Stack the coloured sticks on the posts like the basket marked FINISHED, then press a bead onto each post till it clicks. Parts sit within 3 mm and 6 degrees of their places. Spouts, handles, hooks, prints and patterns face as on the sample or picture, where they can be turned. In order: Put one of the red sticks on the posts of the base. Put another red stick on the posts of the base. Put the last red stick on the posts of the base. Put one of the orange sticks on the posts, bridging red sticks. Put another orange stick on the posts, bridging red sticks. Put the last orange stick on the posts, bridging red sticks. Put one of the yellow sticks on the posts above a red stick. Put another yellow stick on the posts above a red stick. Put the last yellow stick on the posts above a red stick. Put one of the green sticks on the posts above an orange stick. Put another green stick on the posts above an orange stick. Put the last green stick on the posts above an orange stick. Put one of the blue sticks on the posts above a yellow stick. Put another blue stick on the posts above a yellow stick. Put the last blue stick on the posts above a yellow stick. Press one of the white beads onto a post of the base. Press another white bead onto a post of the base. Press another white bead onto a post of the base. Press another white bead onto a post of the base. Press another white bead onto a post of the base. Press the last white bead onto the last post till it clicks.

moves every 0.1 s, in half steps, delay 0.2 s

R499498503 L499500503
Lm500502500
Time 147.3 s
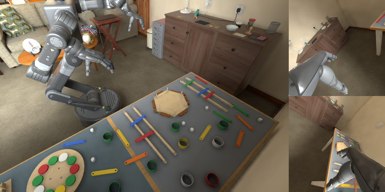C545 R440598395500600500594500533096t515488623i521606624m504606625r487607622l472604602e362598400 L483596538500600500406500467096t515512623i521394624m504394625r487393622l472396602e425562601

Li498500500m500519499r500511501l500502501
L501498502i496500500m500544485r500542494l502524507
Li495500500m502554462r502563467l506554496
Lm502539457r503549448l507560468
Li498500500m502516470r502521458l505537455
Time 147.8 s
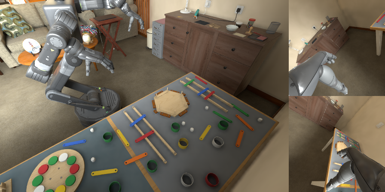C545 R440598395500600500594500533096t515488623i521606624m504606625r487607622l472604602e362598400 L483596538500600500406500467085t515512623i518395624m504430616r487425619l473412608e425562600

Ll501510466
Lm500501494
Lm500500496r500500498l500498495
Rm500498500 Lr500500498l500499497
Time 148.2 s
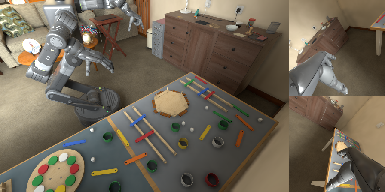C545 R440598395500600500594500533096t515488623i521606624m504606625r487607622l472604602e362598400 L483596538500600500406500467072t515512623i515395624m506456577r490460570l478462563e425562600

Ri498500500m500481499r500489501l500498501 Lr500500498l501500498
Ri496500500m500456485r500458494l502476507 Lr500500498
Ri495500500m502446462r502437467l506446496 Lr500500498
Rm502461457r503451448l507440468
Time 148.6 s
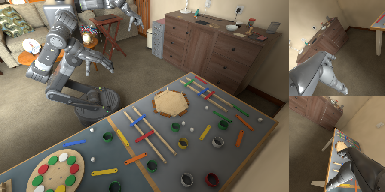C545 R440598395500600500594500533091t515488623i519605624m504582622r487588622l472597606e362598400 L483596538500600500406500467072t515512623i515394624m506456575r490461568l479461560e425562600

Ri498500500m502484470l505463455 Lr500499499
Rl501490466
Rm500499494
Ri500499500m500500496r500501495l500501494
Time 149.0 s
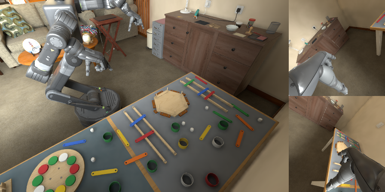C545 R440598395500600500594500533072t515488623i516605624m506544579r490539572l479537569e362598400 L483596538500600500406500467072t515512623i515394624m506456575r490460567l479461560e425562600

R501496502t500506501i500494501 L499498503t500494502i500505502
Rt500511501i500489501 Lt500489502i500511502
R501494502t500512501i500486498 L499496503t500489501i500511501
Rt500511499i500486492 Lt500490499i500512496
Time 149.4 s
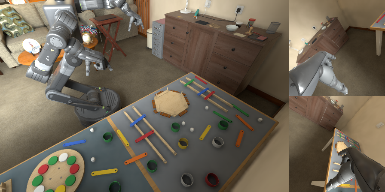C545 R440598395500600500594500533062t515494624i515598625m506544575r490540566l479539560e362598400 L483596538500600500406500467063t515507625i515400626m506456575r490460566l479461560e425562600

Rt500511493i500487484 Lt500492495i500510491
Rt500513485i501489486 Lt499490490i500512484
Rt500510484i501490491 Lt501488483i501511486
Rt501508489i501495497 Lt501490487i501510492
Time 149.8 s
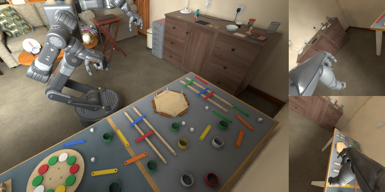C545 R440597395500600500595500533039t515508620i516580612m506544575r490540566l479539560e362598399 L483596538500600500406500467044t515495622i515415619m506456575r490460566l479461560e425562601

Rt501507496i500496500 Lt501489492i500503498
R501498504t500503498i500497500 Lt500494498i500504500
R501496504t500504499 L501498504t500496499i500503500
R501496504t500503500
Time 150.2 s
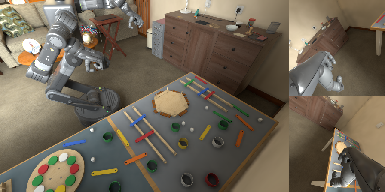C545 R441597395500600500594500533024t517519607i517573608m506544575r490540566l479539560e362598399 L483596538500600500406500467024t517480607i516426608m506456575r490460566l479461560e425562601

Lt500498500
Rt500499500i500498500 Lt500502499i500502499
Rt500502499i500496499m500500498r500500498l500501498 Lt500499499i501505498m500500498r500500498l500499498
Rt500500499i500499500m500500499r500500499l500501500 Lt500500499i500501500m500500499r500500499l500499500
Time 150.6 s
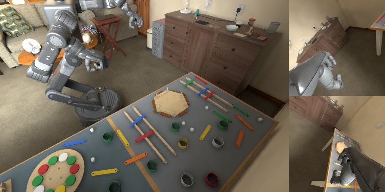C545 R441597396500600500595500533020t516522607i517571607m506544575r490540566l479539560e362598399 L483596538500600500406500467020t516477607i517429608m506456575r490460566l479461560e425562601

Rt501501500i500501500r500500501 Lt500497500i500502500m500500499r500500499l500500499 B503501496
Rm500500501r500500501 Lt500499501i499498501m500500501r500500501l500500501 B507502490
Rt500500501 B512504482
R503498505 Li500498500 B517505476
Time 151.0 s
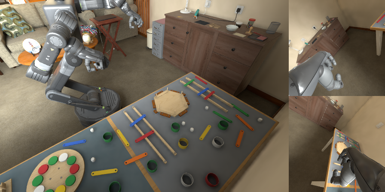C545 R440597395500600500595500532019t517523606i517569607m506544573r490540566l478539560e362598400 L483595537500600500405500468017t516477606i517432607m506456573r490460565l479461559e427562601

Li500499500 B522507469
B527508462
B531509455
L501500502 B536510449
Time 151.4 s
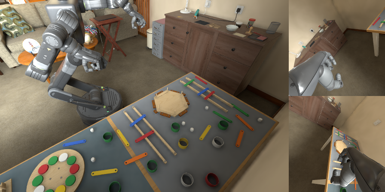C545 R437597394500600500597500525019t517523607i517570607m506544574r490540566l478540560e359598405 L491596533500600500403500475018t516476607i517430608m506456574r490460566l479461560e440562600

B540511443
B544511438
B547512433
B551513428
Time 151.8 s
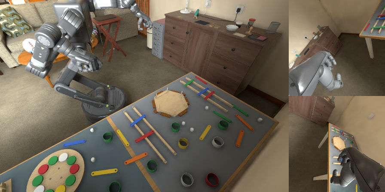C545 R429597392500600500600500508019t517523607i517570607m506544574r490540566l478540560e354598415 L506596520500600500400500492018t516476607i517430608m506456574r490460566l479461560e466562595

B554514424
B556514420
B559514417
B560514416
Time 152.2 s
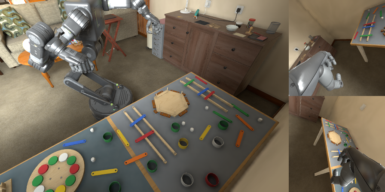C545 R420597392500600500599500489019t517523607i517570607m506544574r490540566l478540560e351598430 L519596503500600500401500510018t516476607i517430608m506456574r490460566l479461560e498562581

B562515413
B563515410
B563515410
B563515411
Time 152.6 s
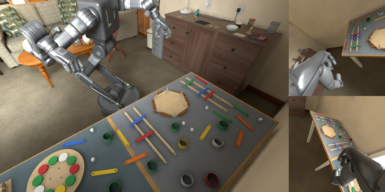C545 R408597393500600500593500462019t517523607i517570607m506544574r490540566l478540560e352598448 L533596473500600500407500537018t516476607i517430608m506456574r490460566l479461560e531562558

B564515410
B563515411
B562515412
B560515416
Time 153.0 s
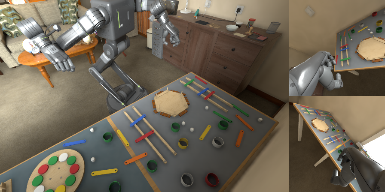C545 R397597398500600500580500440019t517523607i517570607m506544574r490540566l478540560e356598465 L539596443500600500420500560018t516476607i517430608m506456574r490460566l479461560e558562526

B559515417
B556514420
B554513423
B550512429
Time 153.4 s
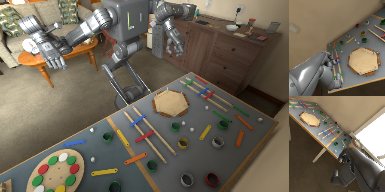C545 R389597405500600500564500423019t517523607i517570607m506544574r490540566l478540560e365598480 L537596415500600500436500577018t516476607i517430608m506456574r490460566l479461560e575562491

B547512433
B543512438
B540511443
B536510449
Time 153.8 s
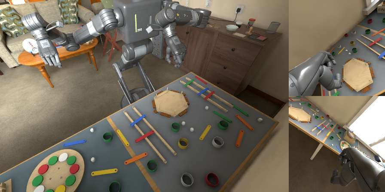C545 R383597411500600500549500413019t517523607i517570607m506544574r490540566l478540560e374598490 L531596395500600500450500587018t516476607i517430608m506456574r490460566l479461560e582562460

B532509455
B527508461
B522506469
B517505476
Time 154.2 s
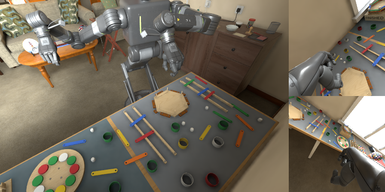C545 R380597417500600500535500406019t517523607i517570607m506544574r490540566l478540560e381598496 L523596379500600500465500593018t516476607i517430608m506456574r490460566l479461560e584562439

B512504483
B507503489
hold
hold
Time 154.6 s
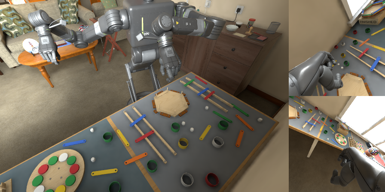C545 R379597419500600500530500405019t517523607i517570607m506544574r490540566l478540560e385598498 L520596373500600500469500595018t516476607i517430608m506456574r490460566l479461560e584562430

hold
hold
hold
hold
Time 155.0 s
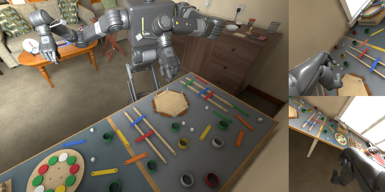C545 R379597420500600500530500405019t517523607i517570607m506544574r490540566l478540560e385598498 L520596374500600500470500595018t516476607i517430608m506456574r490460566l479461560e584562430

L502502499
R502508499e502514492 L502510499e492528496
R502522499e505534485 L502524499e490558492
R503538498e507552481 L503542498e490584488
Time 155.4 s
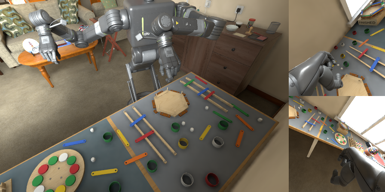C545 R379597420500600500530500405019t517523607i517570607m506544574r490540566l478540560e385599498 L520596373500600500470500595018t516476607i517430608m506456574r490460566l479461560e584563430

R503548498501500502500e508560483 L503552498e488594486
R503558498e511564488 L503562498503500501500e488602486
R502556499e511562488 L502560499e488596486
R503552501502500499500e509558489 L502556499e490586485
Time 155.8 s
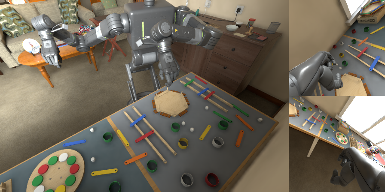C545 R379607419499600500530501405019t517523607i517570607m506544574r490540566l478540560e387610495 L520606373500600501470499595018t516476607i517430608m506456574r490460566l479461560e583581427

R502544499e507552488 L503548501e492576484
R502544499e507552488 L503546501e492574484
R502544499e508552490 L503546501e491574482
R503546501e508554490 L502546499e488576482
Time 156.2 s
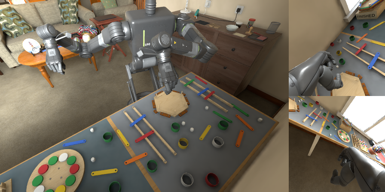C545 R379617419500600501530501405019t517523607i517570607m506544574r490540566l478540560e388620493 L520617373500600501470499595018t516476607i517430608m506456574r490460566l479461560e581597424

R503546501e511554491 L500546500e490576481
R501544502e509554489 L501546502e494564480
R501542502e509550492 L501542502e505544478
R501542502e509550492 L501540502e512528475
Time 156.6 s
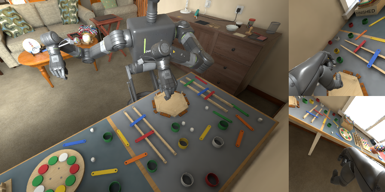C545 R379625419500600501530501405019t517523607i517570607m506544574r490540566l478540560e390631491 L520625373500600501470499595018t516476607i517430608m506456574r490460566l479461560e580611421

R502536503e508546490 L502532503e513520472
R502524503498500501500e504540488 L502520503497500499500e510514472
R502508503497500499500 L502504503e505502482
hold
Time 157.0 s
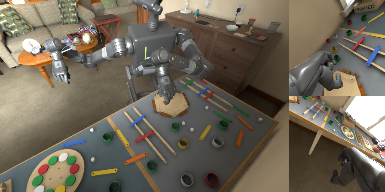C545 R379633420500600501530501405019t517523607i517570607m506544574r490540566l478540560e392640489 L520632373500600501470499595018t516476607i517430608m506456574r490460566l479461560e583616416

R499496503
hold
hold
hold
